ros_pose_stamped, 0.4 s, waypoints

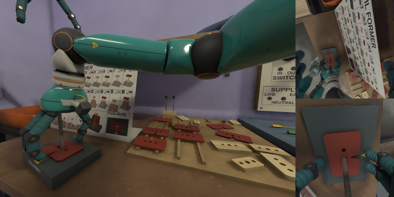R 435 197 47, 6 24 -97, -87 49 6, 67, tips 0 -43 145, 12 41 147, -12 41 146. L 562 291 401, 14 -5 -99, 75 -64 14, 126, tips 0 75 145, 12 -74 147, -12 -74 147. Base. Head -3 6. Camera 183 -6 183, 99 -6 -10, -6 -100 0
right_pose: {position: {x: 0.4348, y: 0.1973, z: 0.0469}, orientation: {x: -0.497, y: 0.859, z: 0.088, w: 0.087}}
right_gripper: {position: 0.0669}
right_thumb: {thumb_x: 0.0000, thumb_y: -0.0427, thumb_z: 0.1453}
right_index: {index_x: 0.0115, index_y: 0.0414, index_z: 0.1466}
right_middle: {middle_x: -0.0115, middle_y: 0.0411, middle_z: 0.1464}
left_pose: {position: {x: 0.5622, y: 0.2905, z: 0.4006}, orientation: {x: 0.904, y: 0.420, z: 0.054, w: 0.053}}
left_gripper: {position: 0.1261}
left_thumb: {thumb_x: 0.0000, thumb_y: 0.0751, thumb_z: 0.1454}
left_index: {index_x: 0.0115, index_y: -0.0740, index_z: 0.1466}
left_middle: {middle_x: -0.0115, middle_y: -0.0740, middle_z: 0.1466}
base: {forward: 0.0000, left: 0.0000, turn_left: 0.000}
head: {pan: -0.060, tilt: 0.098}

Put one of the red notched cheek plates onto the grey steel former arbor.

right_pose: {position: {x: 0.4254, y: 0.1833, z: 0.0643}, orientation: {x: -0.500, y: 0.859, z: 0.077, w: 0.076}}
right_gripper: {position: 0.0678}
right_thumb: {thumb_x: 0.0000, thumb_y: -0.0426, thumb_z: 0.1459}
right_index: {index_x: 0.0115, index_y: 0.0422, index_z: 0.1466}
right_middle: {middle_x: -0.0115, middle_y: 0.0421, middle_z: 0.1465}
left_pose: {position: {x: 0.5629, y: 0.2916, z: 0.4000}, orientation: {x: 0.907, y: 0.415, z: 0.054, w: 0.053}}
base: {forward: 0.0000, left: 0.0001, turn_left: 0.000}
head: {pan: -0.061, tilt: 0.100}
